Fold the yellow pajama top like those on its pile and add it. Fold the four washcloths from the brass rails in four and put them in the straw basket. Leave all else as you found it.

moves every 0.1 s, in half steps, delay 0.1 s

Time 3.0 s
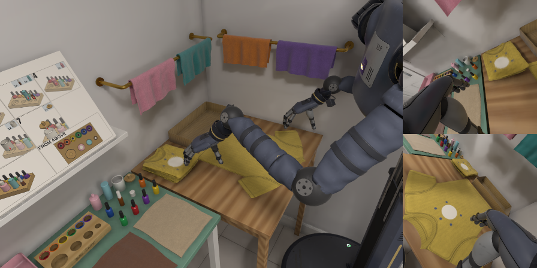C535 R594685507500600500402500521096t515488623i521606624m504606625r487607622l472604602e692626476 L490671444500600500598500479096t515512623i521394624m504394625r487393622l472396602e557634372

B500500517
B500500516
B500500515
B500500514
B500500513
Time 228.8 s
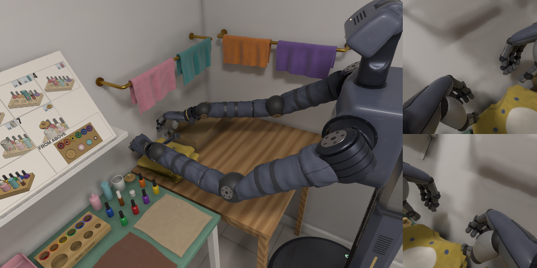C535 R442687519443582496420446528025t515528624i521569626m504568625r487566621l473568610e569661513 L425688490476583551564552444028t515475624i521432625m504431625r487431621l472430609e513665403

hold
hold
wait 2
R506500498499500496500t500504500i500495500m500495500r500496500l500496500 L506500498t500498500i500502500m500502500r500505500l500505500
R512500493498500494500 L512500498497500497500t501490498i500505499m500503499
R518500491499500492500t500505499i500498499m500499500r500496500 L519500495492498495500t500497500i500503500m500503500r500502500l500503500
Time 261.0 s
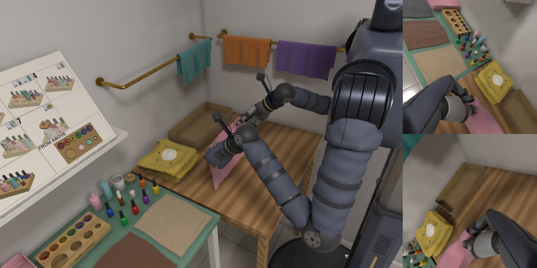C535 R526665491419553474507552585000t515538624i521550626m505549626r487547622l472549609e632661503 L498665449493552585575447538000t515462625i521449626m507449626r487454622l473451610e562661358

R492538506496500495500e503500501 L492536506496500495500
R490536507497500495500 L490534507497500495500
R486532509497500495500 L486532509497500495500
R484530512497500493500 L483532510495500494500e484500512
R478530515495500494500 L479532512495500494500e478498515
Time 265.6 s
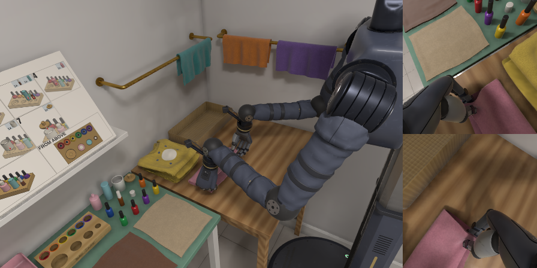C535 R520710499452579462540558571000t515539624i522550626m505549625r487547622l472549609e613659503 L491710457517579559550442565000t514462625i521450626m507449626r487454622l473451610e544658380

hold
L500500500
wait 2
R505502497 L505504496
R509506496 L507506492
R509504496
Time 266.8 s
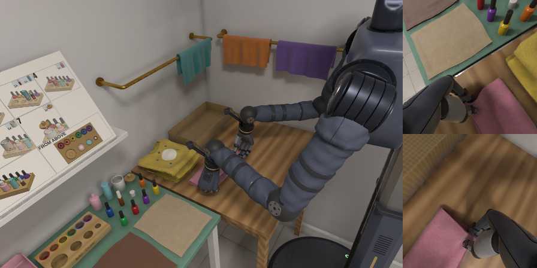C535 R522711498453580462540558571000t515539624i522550626m505549625r487547622l472549609e614659503 L493711455517580557549443565000t514462625i521450626m507449626r487454622l473451610e545659379

R505498506t501505496i499504499m499511499r500511500l498513502 L497498493t502494496i500496499m499491499r499482502l498486501
R507498510t500487500i500517501m500517500r499519501l499519501 L494498492t501513500i499483500m498485500r500483500l499478500
R508498512t501483501i500519500m501515500r501513500 L492498488t501516500i499481500m499485500r501484499l501483500
R507498510t501484502i500516500m500512501r501509499l501507499 L494498492t501517501i499484500m499487500l501491499e492496488
R506500508t500493500i500506499r500506499l502506499 L497500493t500507500i500494500m500494500r500495500l501496499
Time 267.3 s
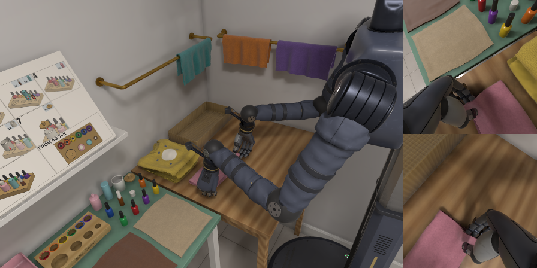C535 R523711500453580462540558571021t515529624i521565626m504564625r487565622l471567610e615659504 L491710454517580557549443566020t515471624i521435626m504435625r487435622l471431610e545659378

R506500508t500499500 L495500494t500501500i500499500m500498500r500498500
R506498508i500499500 L496500491
R507498510t500501500r500501500l500501500 L496500491i500501500
R507500510 L497500493
R506500508 L495500494
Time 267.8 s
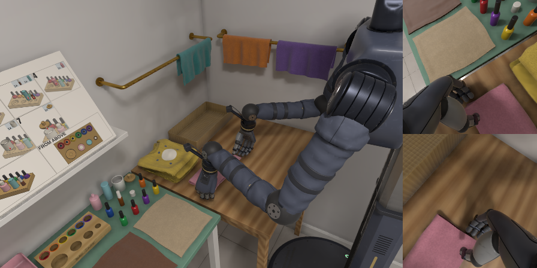C535 R524710502453580462541558571033t515523624i521571625m504571625r487570621l473573609e617659505 L490710452517580557549443565033t515477624i521429626m504429625r488429622l472427609e544658376

R506500508 L495498494
R507500510 L495498494
R507500510 L497500495
R506500508 L497500495
R503500507 L498500496
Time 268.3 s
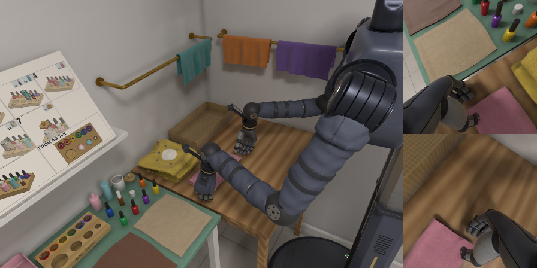C535 R526711505453580462540558571032t515523624i521570625m504571625r487571621l473573609e619659506 L489710450517580557549443565032t515477624i521430626m504429625r488429622l472427609e543658375

R503498505 L496498497
R502496504 L495494498496502502500
R503492505 L490488498493502503500
R503486507 L485482501489504505500
R503482510e500494513 L483478506486506507500
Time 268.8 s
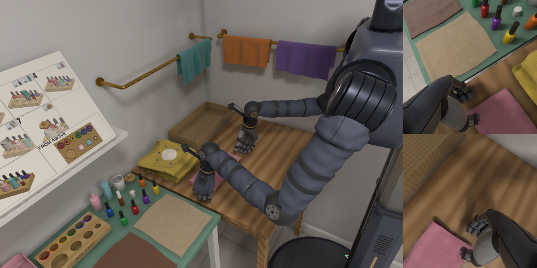C535 R527710506453580462541558571032t515523624i521570625m504571625r487571621l473573609e620659507 L488709449517582555551445566032t515477624i521430626m504429625r488429622l472427609e542657375

R500478509e496494515 L484476512482504509500
R497472508 L484476517480502509500
R496472506 L486480522479500512500
R495474507 L492484524481498511500
R495478504 L496490524486498507500
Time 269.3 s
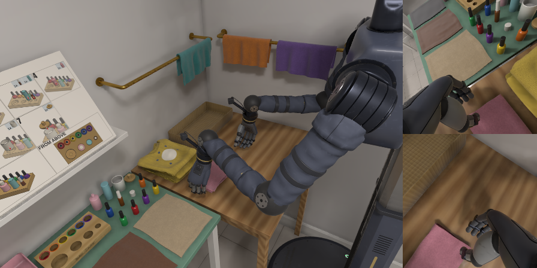C535 R527704508453580462540558571032t515523624i521570625m504571625r487571621l473573609e619658510 L483704451512590542556459572032t515477624i521430626m504429625r488429622l472427609e536654383

R495484504 L498494519489498505500
R497492504 L498496510
hold
hold
R501500497 L502500499
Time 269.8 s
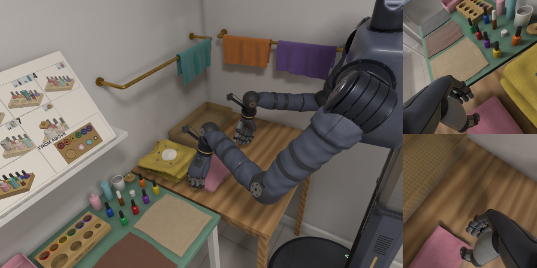C535 R526700509453580462540558571032t515523624i521570625m504571625r487571621l473573609e618657511 L482702456506594533557469576032t515477624i521430626m504429625r488429622l472427609e535653390

hold
hold
hold
R499498498500496500500
R498498496499490503500
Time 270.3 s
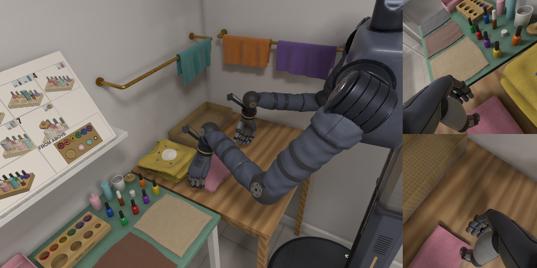C535 R526700509453580462540558571032t515523624i521570625m504571625r487571621l473573609e618657511 L482702456506594533557469576032t515477624i521430626m504429625r488429622l472427609e535653389

R496496495500484504500e507504492
R496496495501478506500e510508484
R495492494501470511500e515508484 L500500500
R495490494502466514500e519508484
R497490495505462515500e522510481
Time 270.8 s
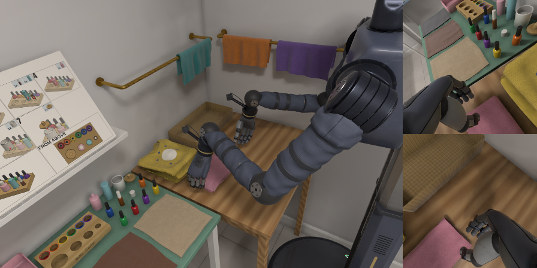C535 R525699507457577453521559578032t515523624i521570625m504571625r487571621l473573609e620658509 L482702455506594533557469576032t515477624i521430626m504429625r488429622l472427609e535653389

R499488498510458517500e523512478
R501488502513454518500e525512477
R503488507518452518500e526510475
R506486513521452521500e528508471
R510486517527454520500e530508470
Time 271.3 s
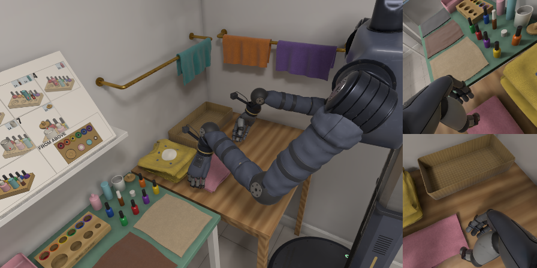C535 R525695508466577446479550584032t515523624i521570625m504571625r487571621l473573609e626661503 L482702456506594533557469576032t515477624i521430626m504429625r488429622l472427609e535653389

R516488524531454518500e531508472
R520488528535456517500e531508472
R522490532538460515500e530506470
R524490537539464512500e528506471
R527492538540468510500e527504474
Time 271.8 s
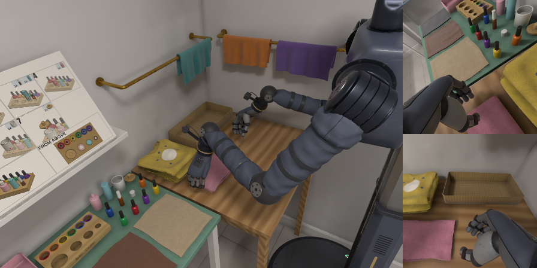C535 R530693515472586457443522579032t515523624i521570625m504571625r487571621l473573609e634663496 L482702456506594533557469576032t515477624i521430626m504429625r488429622l472427609e535653389

R527492538539470508500e526502475
R528494535537474504500e525500477
R527494534535478503500e522500481
R524494531531482501500e518500482
R519494526527486500500e513500485
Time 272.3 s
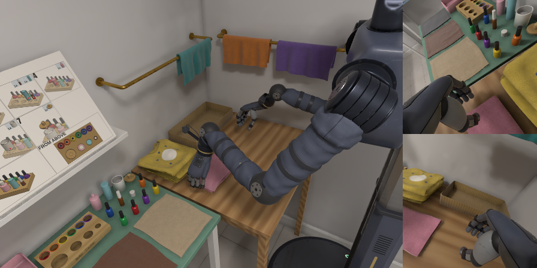C535 R538691526475596484422490562032t515523624i521570625m504571625r487571621l473573609e641663489 L482702456506594533557469576032t515477624i521430626m504429625r488429622l472427609e535653389

R516496519520490499500e510500489
R512498512513494498500e507500492
R505498506
hold
hold
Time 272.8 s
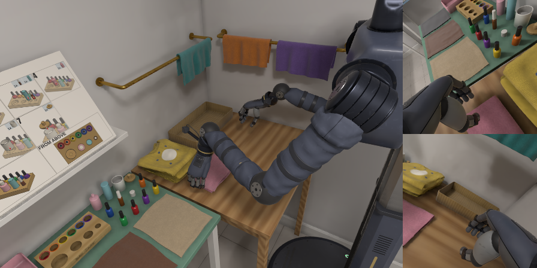C535 R541690531476597495418483555032t515523624i521570625m504571625r487571621l473573609e643663487 L482702456506594533557469576032t515477624i521430626m504429625r488429622l472427609e535653389

hold
L502502504496500502500t500505500i500495500m500495500r500495500l500495500
L503506505495500503500
L505510511493498503500
L506514513491498504500
L506516513488498508500
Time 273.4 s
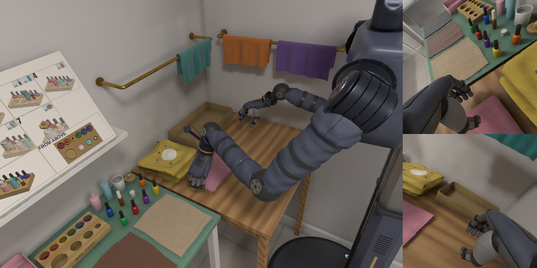C535 R541690531476597495418483555032t515523624i521570625m504571625r487571621l473573609e643663487 L483704457504596529557474578041t515481624i521425626m504425625r488424622l472422609e535652392

L506518513486498509500
L506520513486498507500
L505520511487498506500
L504522509492498506500
L505522506
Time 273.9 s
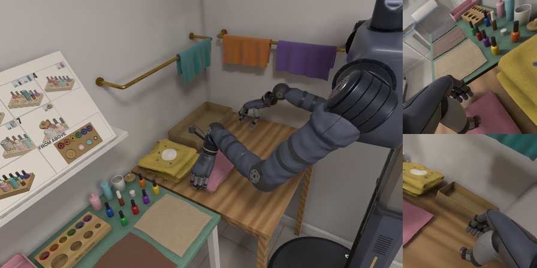C535 R541690531476597495418483555032t515523624i521570625m504571625r487571621l473573609e643663487 L484709459498598519557486581042t515482624i521425626m504425625r488424622l472422609e536651400

L504520505498500501500
L504518503
L501516502
L500512500
hold
